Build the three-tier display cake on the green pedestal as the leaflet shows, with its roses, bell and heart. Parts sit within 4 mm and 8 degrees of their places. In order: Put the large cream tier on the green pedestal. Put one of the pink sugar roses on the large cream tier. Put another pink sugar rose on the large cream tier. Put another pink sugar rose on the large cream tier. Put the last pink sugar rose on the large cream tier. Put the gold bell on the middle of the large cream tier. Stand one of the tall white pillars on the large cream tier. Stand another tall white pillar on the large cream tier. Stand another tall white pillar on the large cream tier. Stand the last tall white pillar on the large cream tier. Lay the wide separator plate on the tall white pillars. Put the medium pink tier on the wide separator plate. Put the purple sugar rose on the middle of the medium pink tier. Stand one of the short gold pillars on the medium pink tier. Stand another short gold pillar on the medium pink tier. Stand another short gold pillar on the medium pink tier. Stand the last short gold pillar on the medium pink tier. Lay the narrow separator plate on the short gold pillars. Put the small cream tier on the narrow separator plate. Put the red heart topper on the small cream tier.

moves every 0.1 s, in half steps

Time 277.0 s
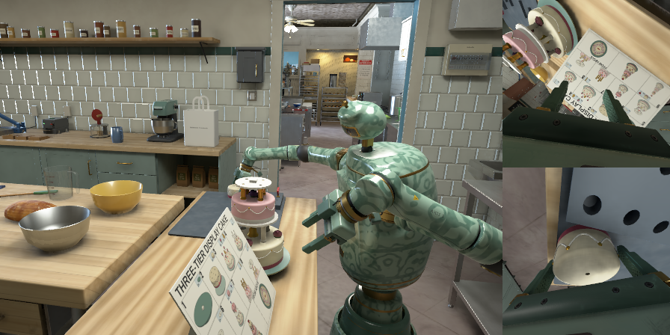C515 R479658690464592487535500406110e569598678 L534598441442570541491544411065e631591415

hold
hold
R500498500500500500460
R500498500500500500460
R500498500500500500460
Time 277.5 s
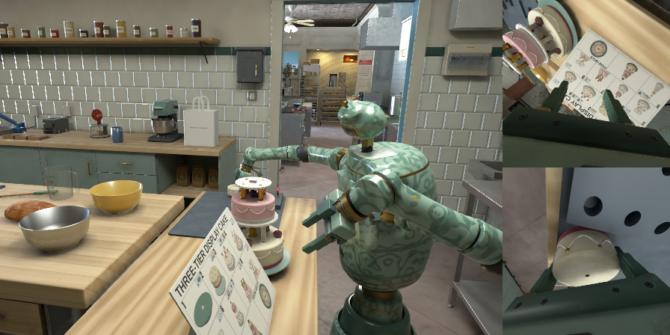C515 R479658690464592486535500406095e569598678 L534598441442570541491544411065e631591415

R500498500502500501490
R501498498500500500490
R503498500500500500490
hold
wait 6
R500498497
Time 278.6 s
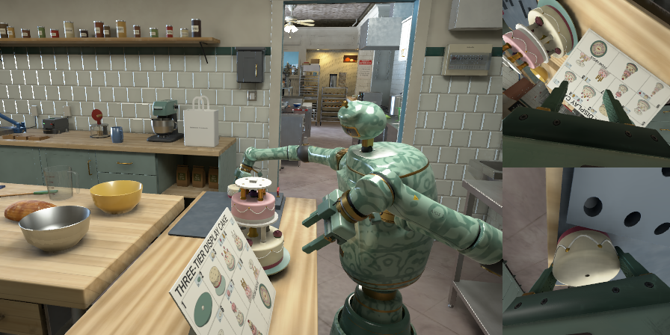C515 R479658690464592487535500406095e569598679 L534598441442570541491544411065e631591415

hold
hold
hold
R502488501
R502476497
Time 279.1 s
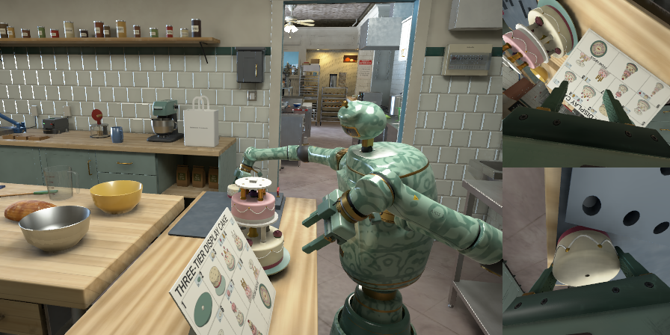C515 R479657690464592487535500406095e569598679 L534598441442570541491544411065e631591415

R504462481
R506450460
R509444435e526474511
R512446415
R513448406498500499500
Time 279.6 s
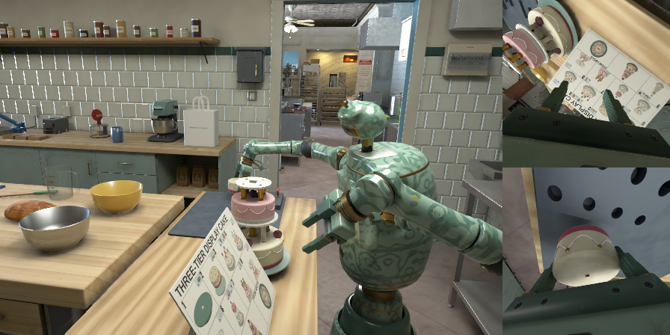C515 R481644677463592488534501406095e574592681 L534598441442570541491544411065e631591415

R513452403
R513452403
R514452402
R514452402
R514452402
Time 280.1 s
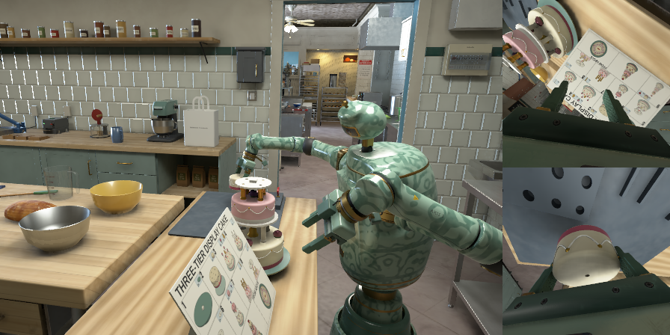C515 R484631651463592488534501406095e574589681 L534598441442570541491544411065e631591415

R513452403e475474487
R513452403
R514450402498498499500
R513452403
R513452403
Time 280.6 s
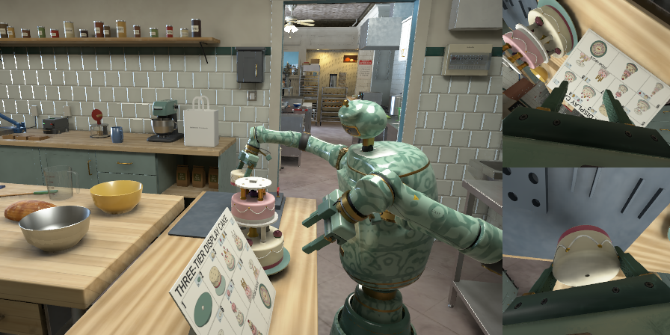C515 R488618625463592487534501406095e565582676 L534598441442570541491544411065e631591415

R513452403
R513450403
R514452404
R514452404e460450449
R513450406
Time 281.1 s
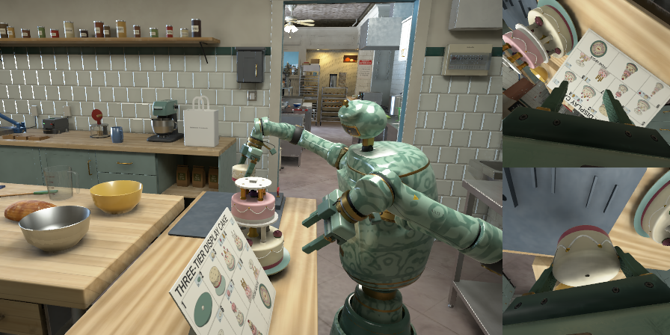C515 R491606599463592487534501406095e553571664 L534598441442570541491544411065e631591415

R513450406
R513452403
R513450403
R513450406
R513452406
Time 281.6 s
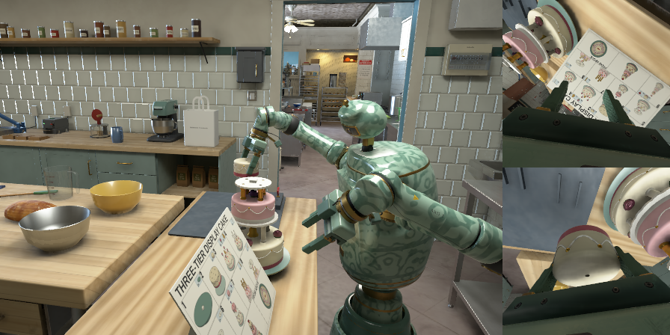C515 R495593573464592488534501406095e544557645 L534598441442570541491544411065e631591415

R513452406
R514450404
R514450404
R513450406
R513450406
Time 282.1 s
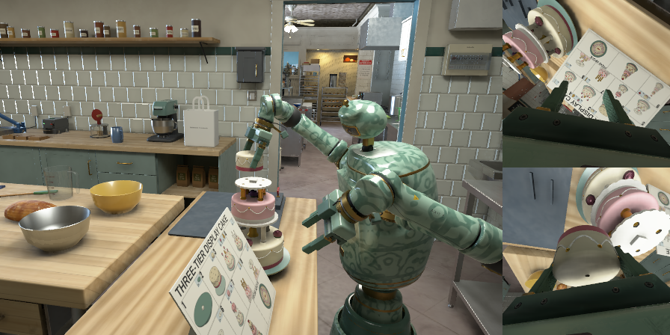C515 R498580547464592488534501406095e542545621 L534598441442570541491544411065e631591415

R514450404
R513458406
R510478417
R510498431
R505516459
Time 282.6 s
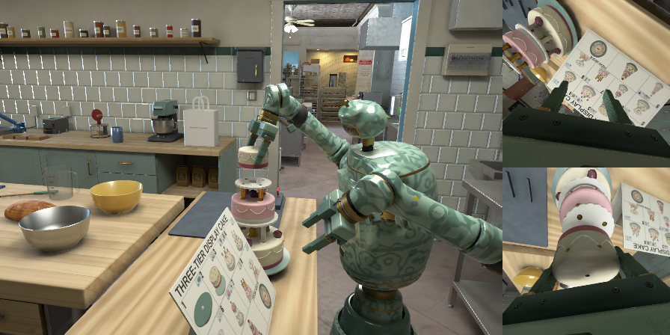C515 R502573523464592488534501406095e545541597 L534598441442570541491544411065e631591415

R502522484
R500520497498500499500
R502512501
hold
hold
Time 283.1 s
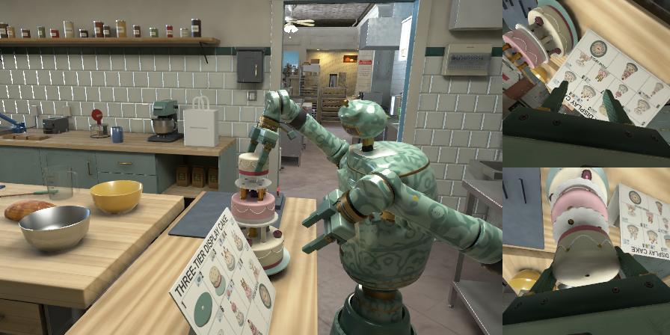C515 R502577521464592487534500406095e543543596 L534598441442570541491545411065e631591415

hold
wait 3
R500506503
R500516503
R501522506
R501524506502500501500
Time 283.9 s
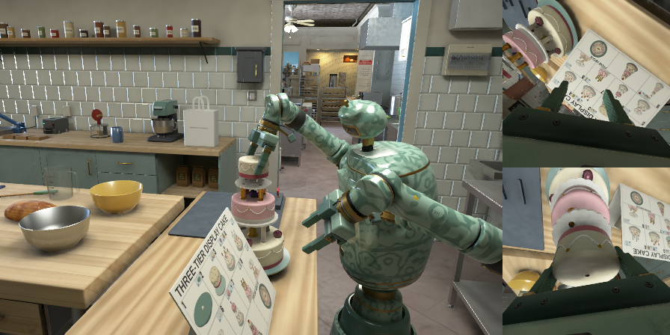C515 R502580521464592487534501406095e542544597 L534598441442570541491545411065e631591415

R502520504
R502514501
R502510501
R502508501
hold
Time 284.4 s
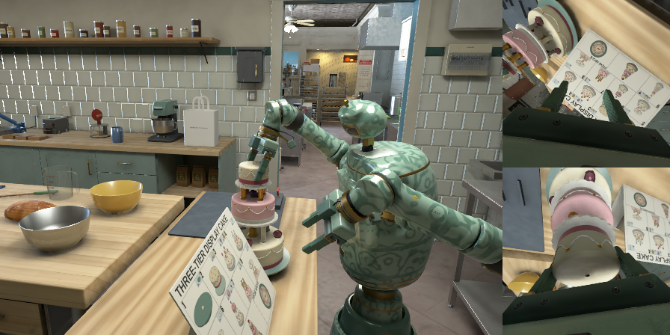C515 R502585522463592488534501406095e541545598 L534598441442570541491545411065e631591415

hold
R500498500
hold
hold
R502498501
hold
R503498502
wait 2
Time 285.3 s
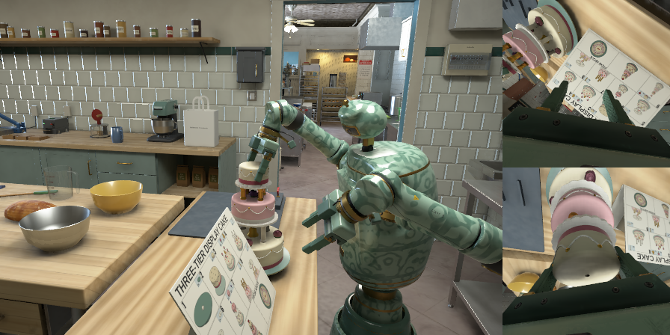C515 R502585522463592488534501406095e541545599 L534598441442570541491545411065e631591415

hold
R500500500
R500502500
R502502501
R502502501
R502502501
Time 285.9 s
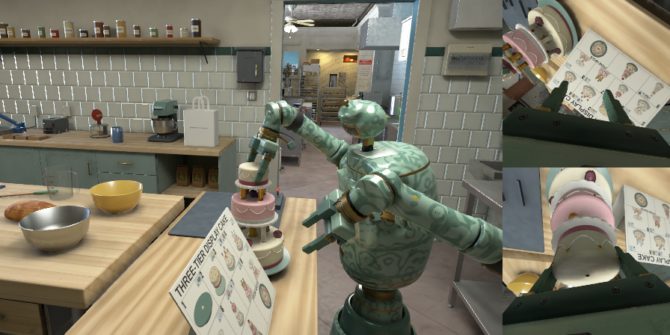C515 R502585522463592488534501406095e541546599 L534598441442570541491545411065e631591415

R502502501
hold
hold
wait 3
R502502501500500500515
hold
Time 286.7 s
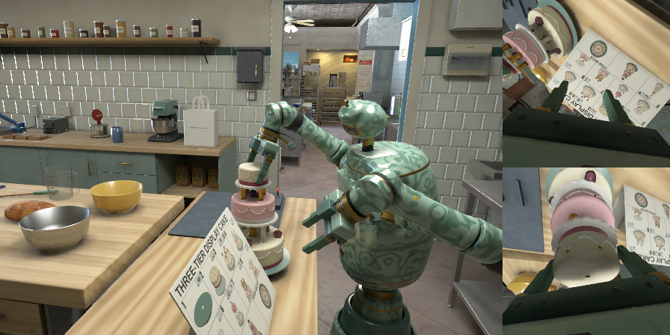C515 R502586522463592488534501406110e541546599 L534598441442570541491545411065e631591415

R500500500
hold
hold
hold
R502490501
R502478501
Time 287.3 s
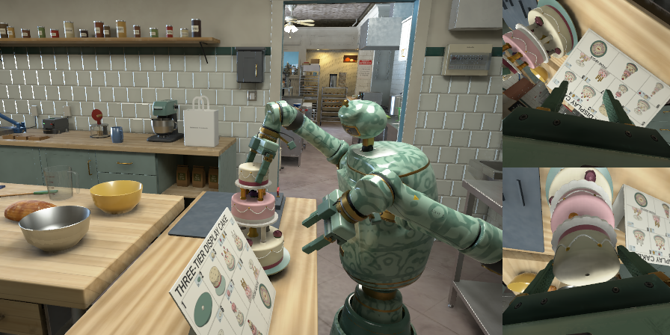C515 R502585522463592488534501406110e541546599 L534598441442570541491545411065e631591415

R502464501
R500454500
R502448501
R503446502
R504446515500498500500
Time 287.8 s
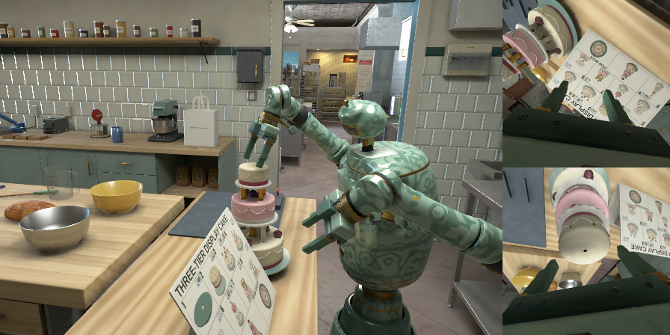C515 R502572522463592488534501406110e545541596 L534598441442570541491545411065e631591415

R507450535500494500492
R512480565499488502500
R519514590500482500493
R522536600500480500500
R522546600501480498494
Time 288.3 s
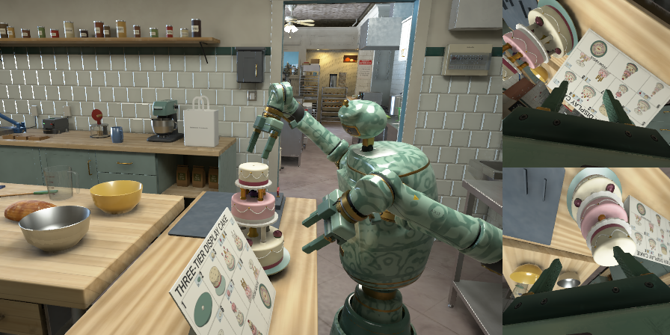C515 R506572543464592482547501412090e544541617 L534598441442570541490545411065e631591415

R523548598500480497500
R521548598501480498495
R522550600501480498500
R522550600501482498494
R523548598501482498500
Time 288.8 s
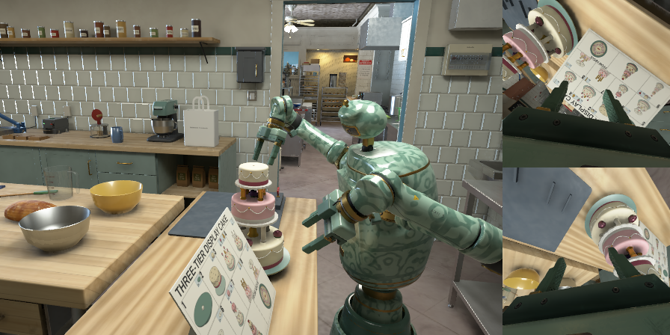C515 R512585569468592475563501422080e547555648 L534598441442570541490545411065e631591415

R523548598502480497495
R523550598502480497500
R522548597501480498494
R523548598501480498500
R523548598501480498494
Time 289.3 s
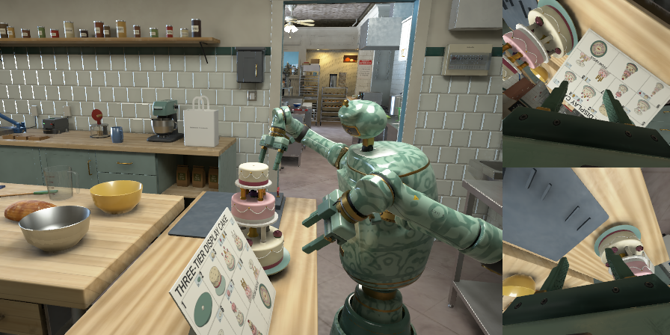C515 R517597595474592470576500435063e560572671 L534598441442570541490545411065e631591415

R522548600501482498500
R522550600501482498495
R523548598503480500500
R523548598503480500494
R523546598501480498500
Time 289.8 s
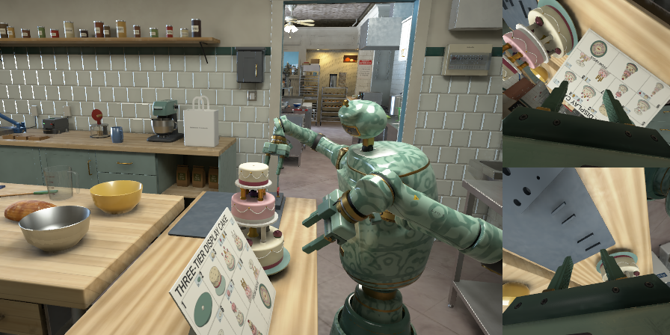C515 R523610622481592466587500450052e584585684 L534598441442570541490545411065e631591415

R523546598501480498494
R523546598500482500500
R523546598500482500495
R522544597503480500500
R521546598503480500494
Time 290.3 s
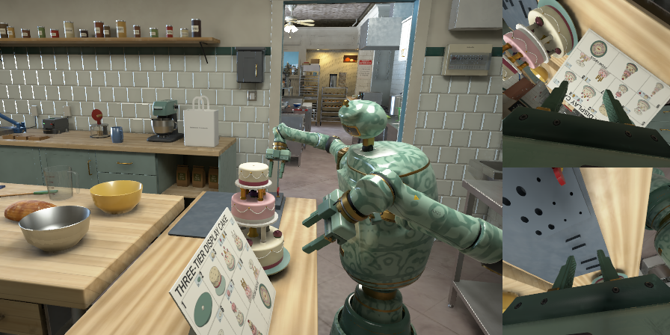C515 R529623649488592463595499467035e604589687 L535598441442570541490545411065e631591415

R522546597500482500500e534510500
R523546595500482500496
R518544584503484500500
R514544569503486500500
R510538544502490501500
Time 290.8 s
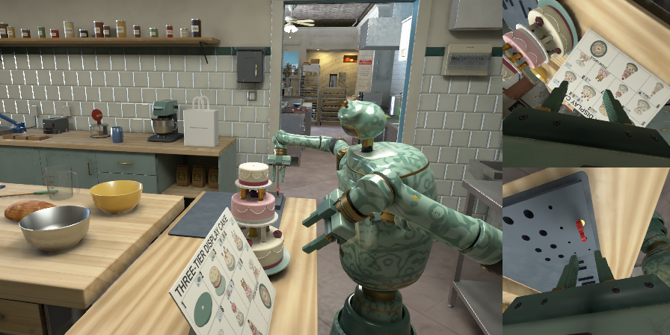C515 R534635671494592461598499482031e610590687 L535598441441570541491545411065e631591415

R506530526
R502520511503498500500
R500512503
hold
R500500500
hold
R500500500
hold
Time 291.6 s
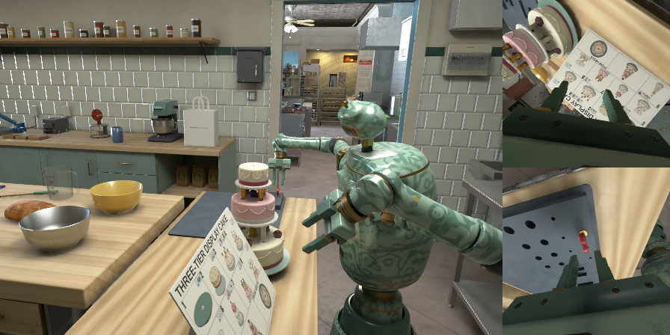C515 R534639673494592462599499484031e611590687 L534598441442570541491544411065e631591415

hold
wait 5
R500514500
R500530500
R500540500
R500540500499500502500
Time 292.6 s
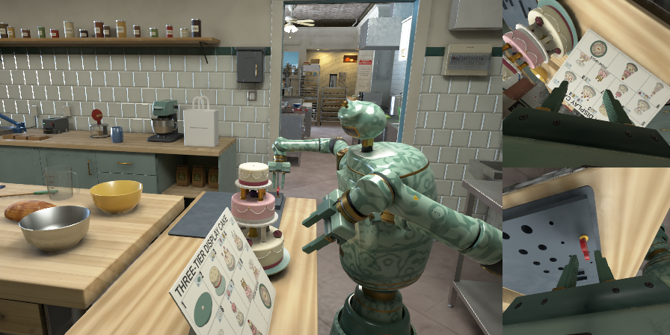C515 R534645673495592462599499484031e610591687 L534598441442570541491544411065e631591415

R502534501
R502524501
R502516501
R500510500
R500504500
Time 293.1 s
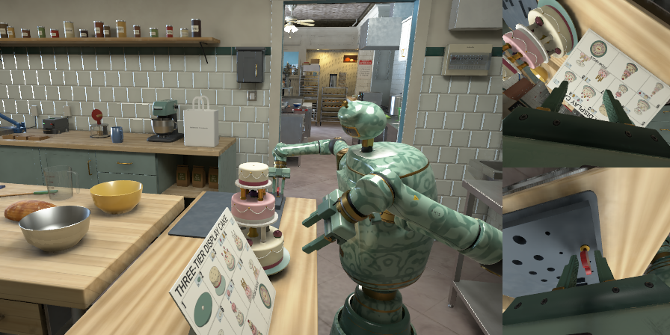C515 R534651673494592461599499484031e610591687 L534598441442570541491544411065e631591415

hold
R502500501500500500469
hold
hold
hold
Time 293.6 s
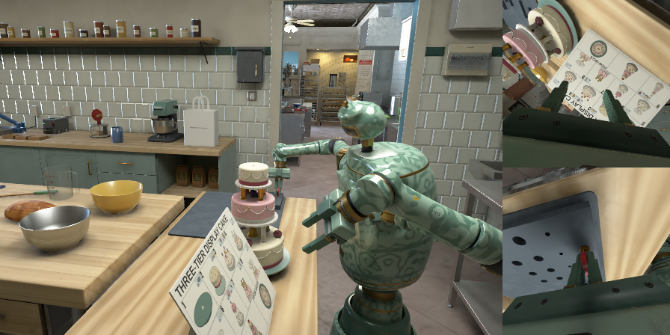C515 R534652673494592461599499484008e610591687 L534598441442570541491544411065e631591415

hold
hold
R500490500
R500480500
R501468498
R499460494
